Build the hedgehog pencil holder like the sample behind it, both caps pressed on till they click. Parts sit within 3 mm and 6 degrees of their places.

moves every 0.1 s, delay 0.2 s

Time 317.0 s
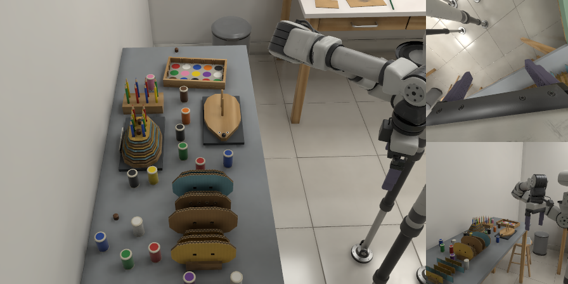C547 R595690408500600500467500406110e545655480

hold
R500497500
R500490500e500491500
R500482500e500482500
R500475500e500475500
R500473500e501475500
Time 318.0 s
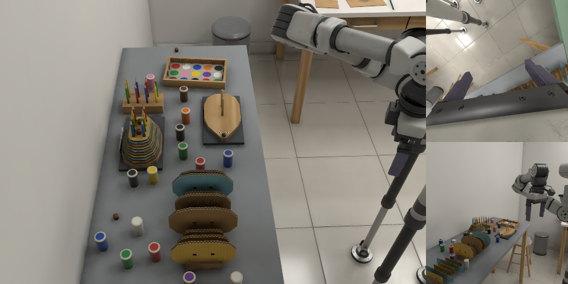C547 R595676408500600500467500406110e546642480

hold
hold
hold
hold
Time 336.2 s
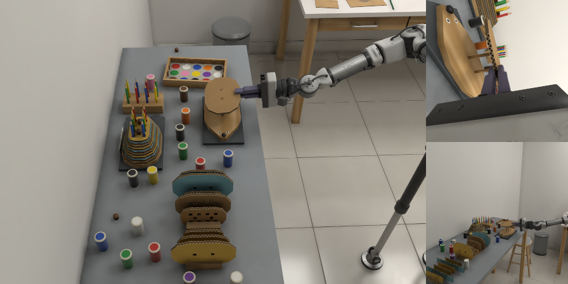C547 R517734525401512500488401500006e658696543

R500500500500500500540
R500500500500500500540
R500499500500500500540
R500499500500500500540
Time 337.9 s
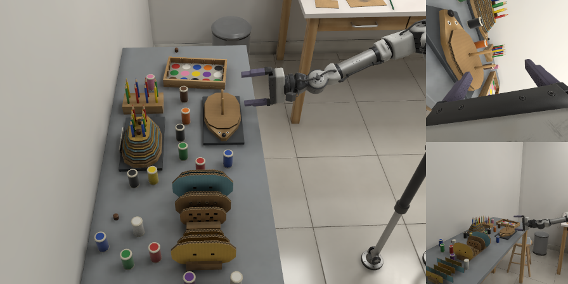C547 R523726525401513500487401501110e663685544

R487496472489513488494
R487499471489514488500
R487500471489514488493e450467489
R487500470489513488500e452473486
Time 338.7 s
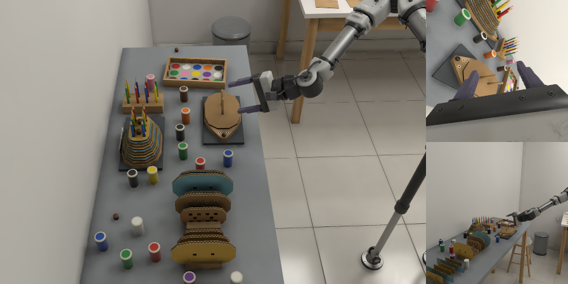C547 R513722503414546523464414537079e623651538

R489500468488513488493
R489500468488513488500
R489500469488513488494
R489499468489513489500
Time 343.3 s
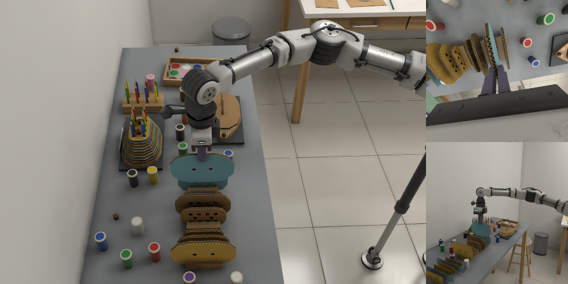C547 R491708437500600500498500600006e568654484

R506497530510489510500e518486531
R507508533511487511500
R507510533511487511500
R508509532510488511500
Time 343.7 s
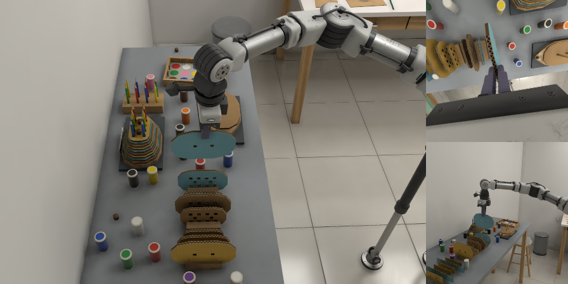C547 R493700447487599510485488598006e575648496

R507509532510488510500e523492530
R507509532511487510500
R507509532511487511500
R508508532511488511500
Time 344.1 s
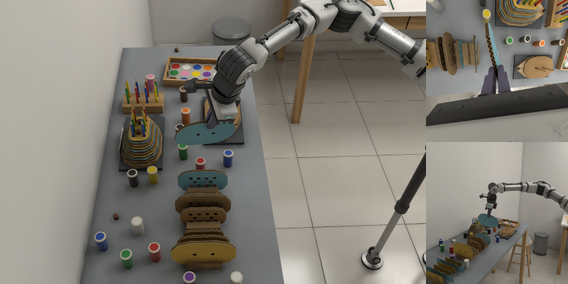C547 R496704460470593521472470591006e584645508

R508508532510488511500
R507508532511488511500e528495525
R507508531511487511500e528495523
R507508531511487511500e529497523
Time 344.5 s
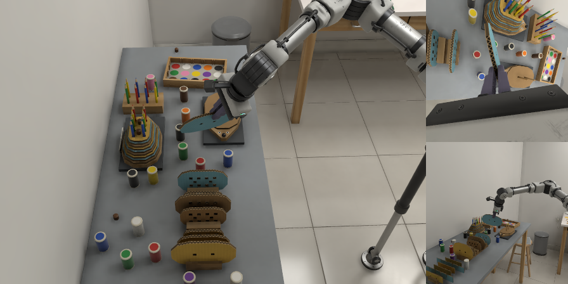C547 R500708473452583527463452580006e595644519

R507508531510488511500
R508508531510488511500
R508508530511487511500
R508508530511487511500
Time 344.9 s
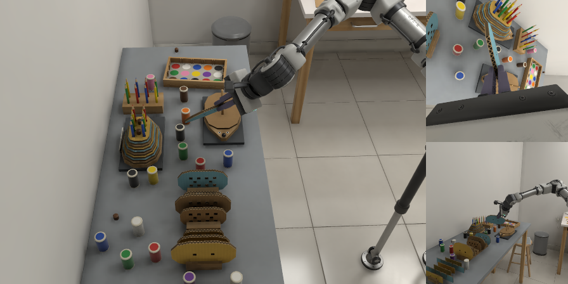C547 R502711486435570529459435564006e607644528

R508507530511488511500
R508507530510488511500
R509507529510487511500
R509507529511487512500e536521518
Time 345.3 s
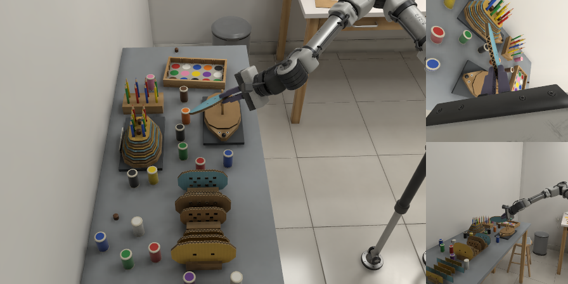C547 R506714498421555526460420546006e620648536

R509507529511487512500e534517514
R509508529511488511500e534519513
R509507529511488511500e533521511
R510507527511487511500e537532511
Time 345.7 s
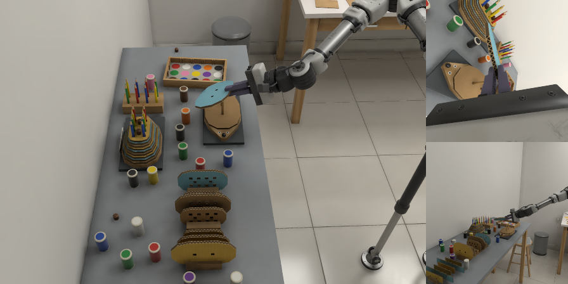C547 R509717509409538518467409527006e634656542

R510508527510487511500e542544510
R509509525509488510500e541553507
R508511521508490509500
R505514514506494506500
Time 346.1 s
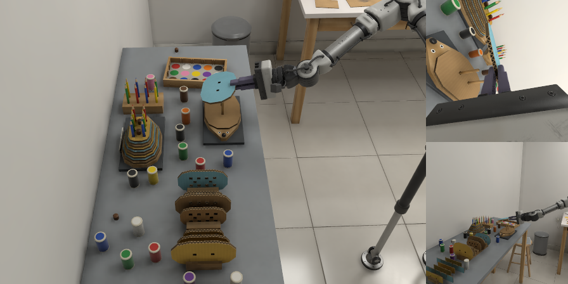C547 R513720520403522506478403509006e650672546

R503517507503497503500
R501512502
hold
hold
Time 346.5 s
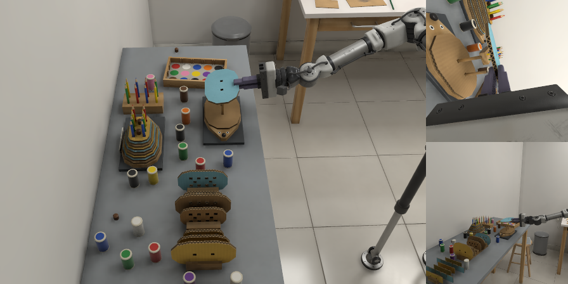C547 R515726525401515499485401500006e657687545

R499500500501500500500
R499500500
hold
hold
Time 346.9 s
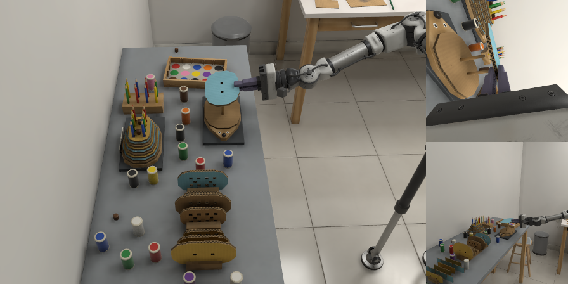C547 R515726525401515499485401500006e656687545

R501507500499500501500
R502514500
R502516500
R501512500
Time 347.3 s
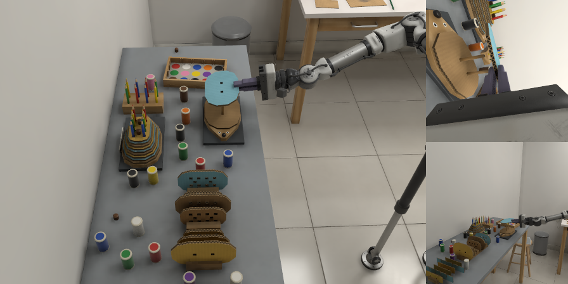C547 R515728525401514499486401500006e657691544

R501509500
R501508500
R500506500
R500503500
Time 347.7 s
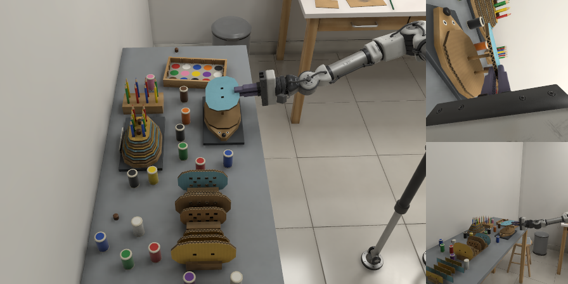C547 R516732525401514499486401500006e658695543

hold
hold
R500500500500500500540
R500500500500500500540
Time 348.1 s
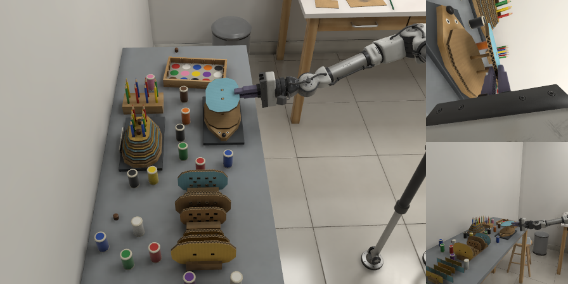C547 R516734525401514499486401500006e658696543

R500500500500500500540
R500500500500500500540
R500500500500500500540
R500500500500500500540
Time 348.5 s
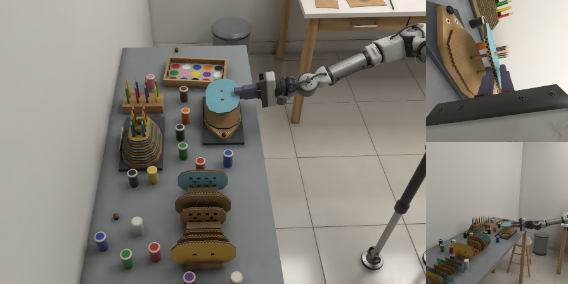C547 R516734525401514499486401500029e658696543

R500500500500500500540
R500500500500500500540
R500500500500500500540
R500500500500500500540
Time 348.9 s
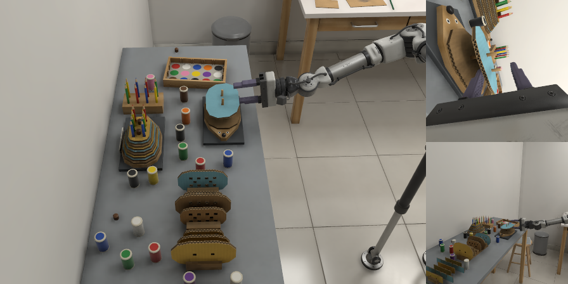C547 R516734525401514499486401500069e658696543

R500500500500500500527
hold
hold
hold
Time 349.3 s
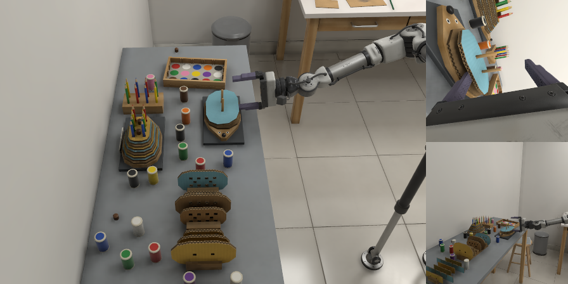C547 R516734525401514499486401500110e658696543

R505499500
R515497500e516499499
R520489500e521492500
R516477500e517478503
R506472492498502498495e496458507
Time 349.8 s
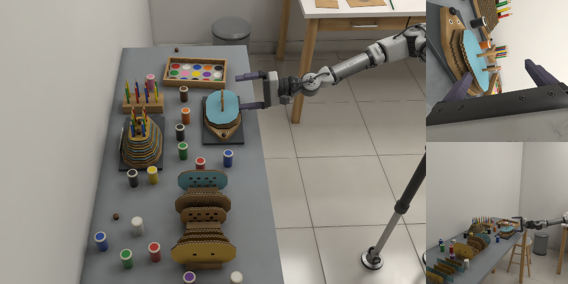C547 R521732525401514499486401500110e663695543

R496476477494506495500
R490485462491510492488
R487493455490513489500
R487499453489514488494
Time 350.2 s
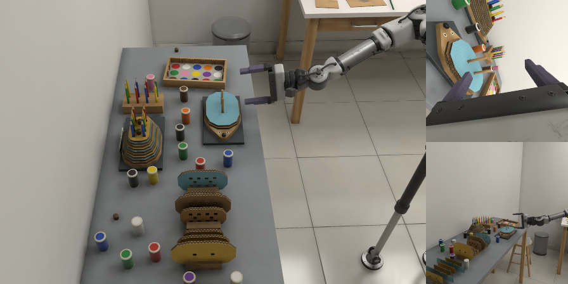C547 R521723517402520505480402509098e655674546

R487500452489513488500
R488501452489513488494e440481484
R488500452489513488500e441488480
R489501451489514488493e442492477
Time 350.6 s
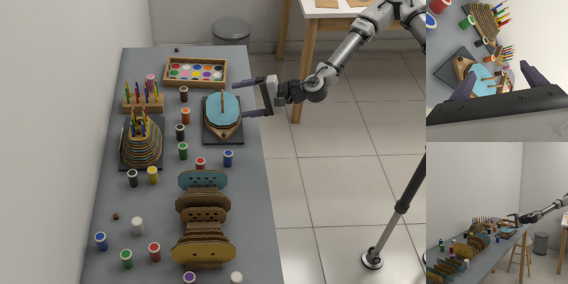C547 R515722498409538518468409528086e629660542

R489500451489514488500e443497474
R489501450488513488494e446500471
R489501450488513488500e450502470
R489501450489513488493
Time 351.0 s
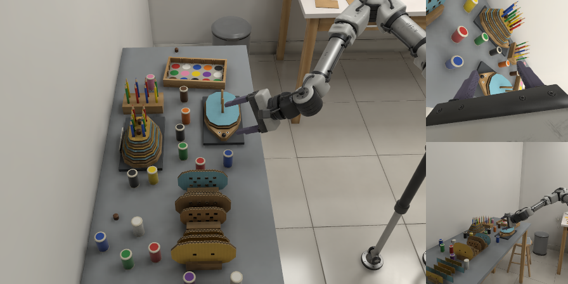C547 R511723479421555526461421548073e607658532

R490500450489514488500
R490500450489514488494
R490501449488513488500
R490500449489513489494
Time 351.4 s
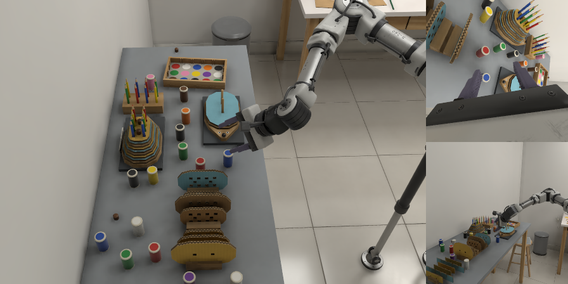C547 R506723458437572530460437566060e587660517

R490500449489513489500
R490499449489513489493
R490500449488513488500
R490499449488513488494e477507452
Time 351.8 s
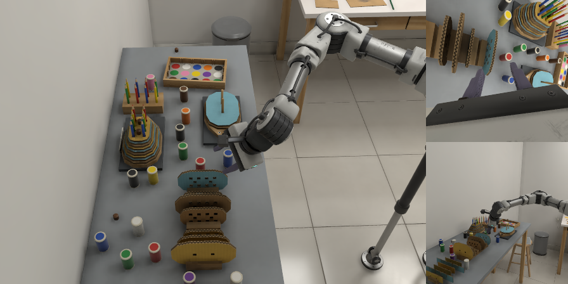C547 R502723438455585528465455582047e574665500

R490499448489513489500
R490498448489513489493
R490499447489513489500
R490499448489513489494
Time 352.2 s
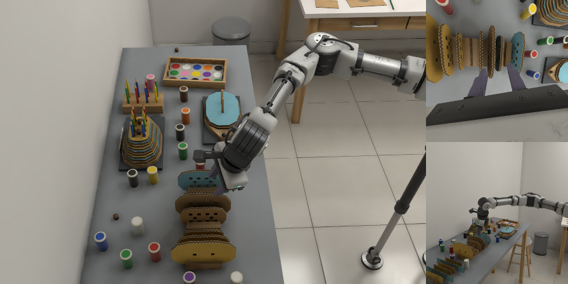C547 R498722417474595520475474593034e565669480

R490498448489513489500
R490498451489512490495e496501442
R491500455490511491500
R493505466493509493500
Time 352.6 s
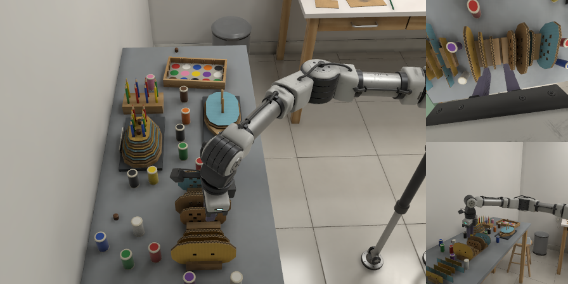C547 R494722396493599508490492599023e561671456

R496514479495505496500
R497515491498502499500
R498509498499501500500
hold
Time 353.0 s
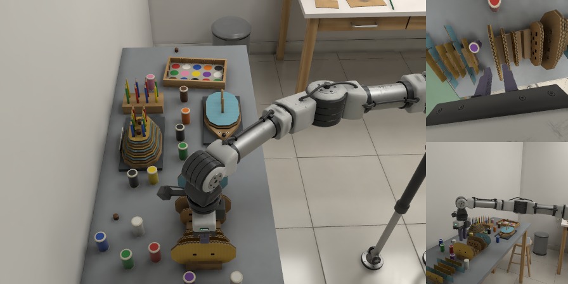C547 R492726386500600500498500600023e562673443

hold
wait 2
R499500501
hold
hold
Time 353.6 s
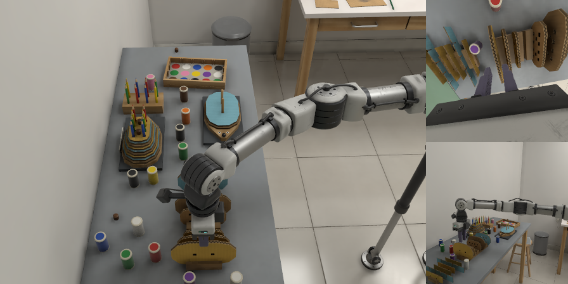C547 R492726386500600500498500600023e562674442

R500499500
hold
hold
R500509500
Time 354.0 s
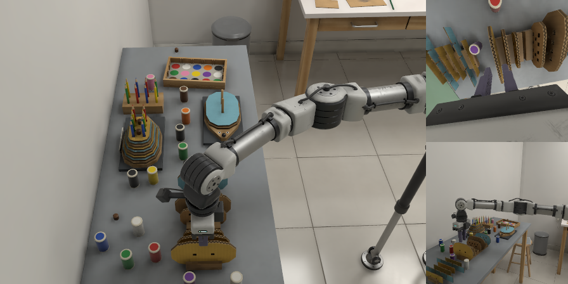C547 R492726386500600500498500600023e562674442

R500518501500500499500
R500523501
R500519500499500500484
R500512500
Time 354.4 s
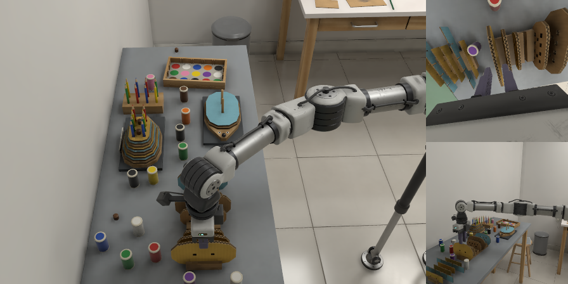C547 R492731386501600500498500600023e562677442

R500505501500500500500
R500501500
hold
hold
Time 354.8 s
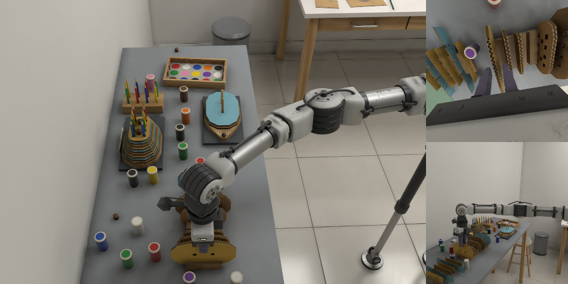C547 R492735386501600500498500600023e562678442

hold
hold
hold
hold
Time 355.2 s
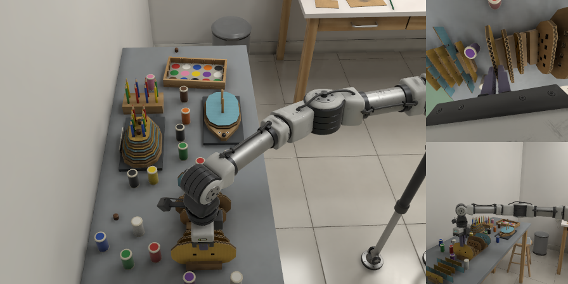C547 R492735386501600500498500600006e562678442

R500490500
R500478500
R500465500
R500457500e501476497
R500450500e502471493
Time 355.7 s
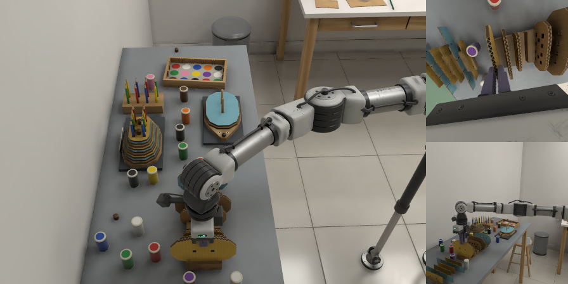C547 R492727386501600500498500600006e562675442

R500446501e504470492
R502449510502497502500e502473506
R503458523505494505500
R504477538508491508500
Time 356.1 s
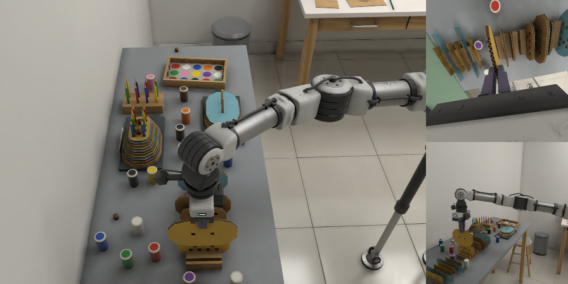C547 R492707387500600500497500600006e563663441

R506496546509489510500
R507508551511488510500
R507510550511487510500e506499560
R507509549511487511500e510496557
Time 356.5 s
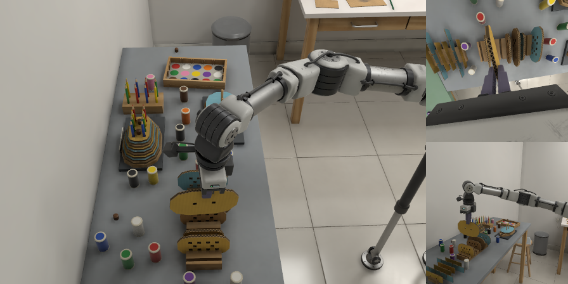C547 R494702405486598512484486598006e563661463

R507508550511487511500e514495556
R507508550511487511500e516497552
R506508549510487510500e519497550
R507509549510488510500e522497549
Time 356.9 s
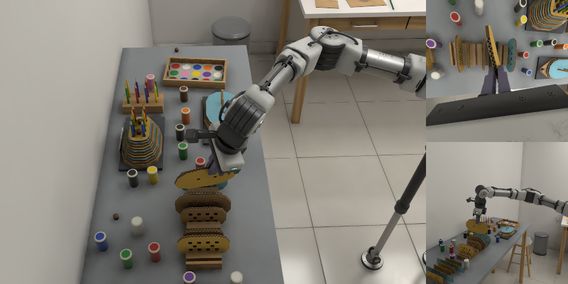C547 R497706425467592523470467590006e568660486

R507508549511488510500
R507507549511488511500
R507507548511487511500
R507507548511487511500
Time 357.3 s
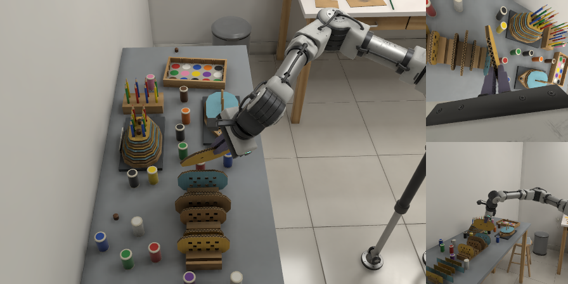C547 R500709444450582528462450578006e578658505

R507507548511488511500
R507508548510488511500
R507508548510488510500
R507507548511487510500
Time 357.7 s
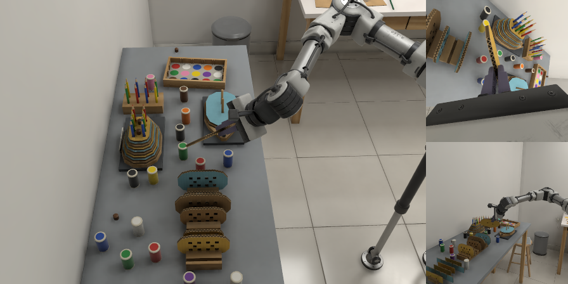C547 R503712464433568529459433562006e592658521

R507506547511487511500e546496531
R508507547511487512500e546487525
R508507547511488511500e545490522
R508507547511488511500e544492519
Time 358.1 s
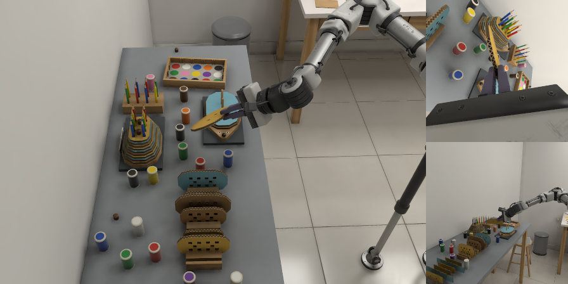C547 R506715483419553525461419543006e610656533

R508507547510488511500e545499518
R509507547510487511500e548511518
R509506546510487511500e547518516
R509506546511487511500e547523514
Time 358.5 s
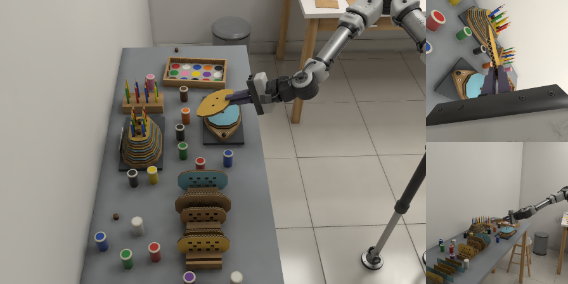C547 R510717501408536517468408524006e628656541

R509507544511487511500e547534512
R509509540510489510500
R508511533508491509500
R505515522505494506500
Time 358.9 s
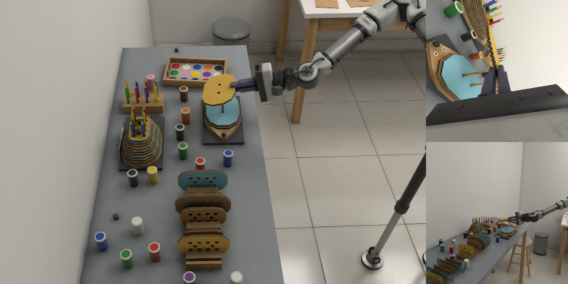C547 R513720519402521504479402506006e647669545

R502517512503496503500
R500511503
R500504501
R500500500
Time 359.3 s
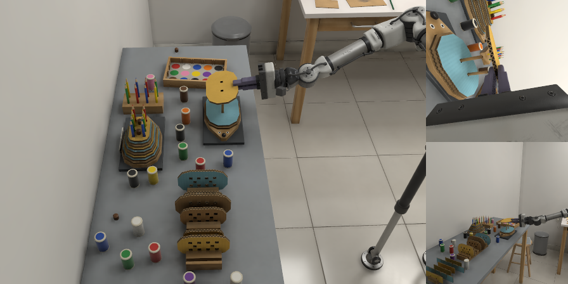C547 R515726525401515499485401500006e655684545

hold
hold
R501508500500500501500
R501515500
R501517500
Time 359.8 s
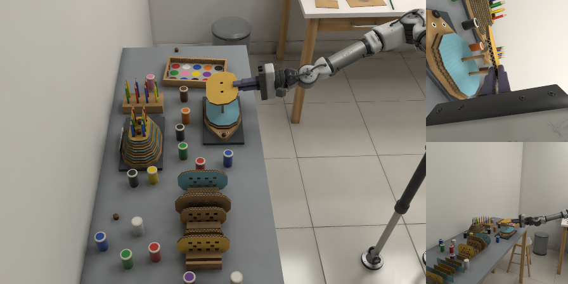C547 R515727525401515499485401500006e655686545

R501511499
R501509500
R500508500
R500506500
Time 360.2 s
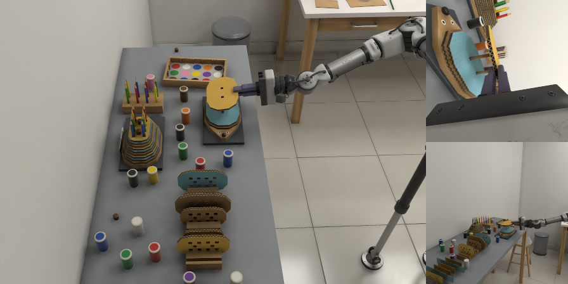C547 R515732525401514499486401500006e656692544

hold
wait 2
R500500500500500500540
R500500500499500500540
R500500500499500500540
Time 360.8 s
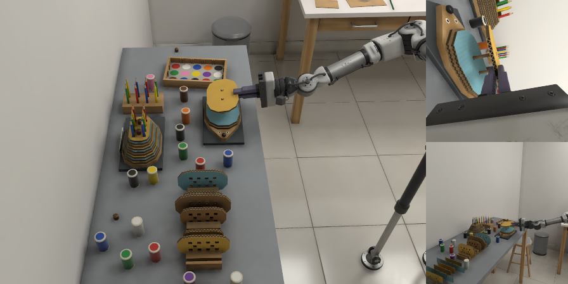C547 R515734525401514499486401500006e656694543

R500499500500500501540
R500499500500500501540
R500500500500500500540
R500500500500500500540
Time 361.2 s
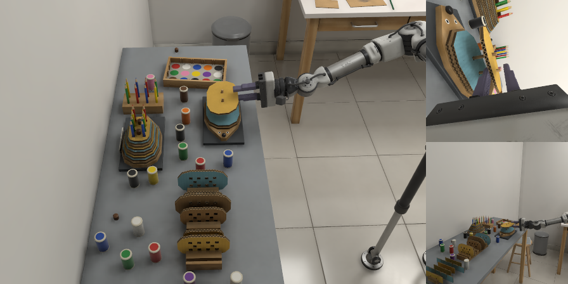C547 R515734525401514499486401500042e657695543

R500500500500500500540
R500500500500500500531
hold
hold
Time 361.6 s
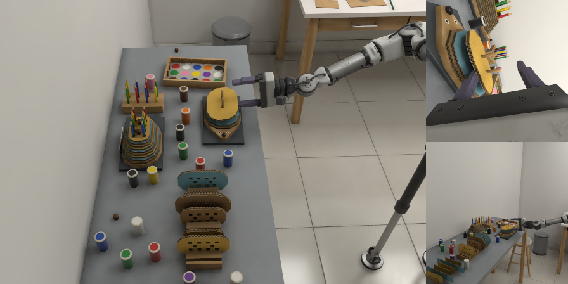C547 R515734525401514499486401501095e657695543

hold
R505499500
R515497501
R520490501
R516478501
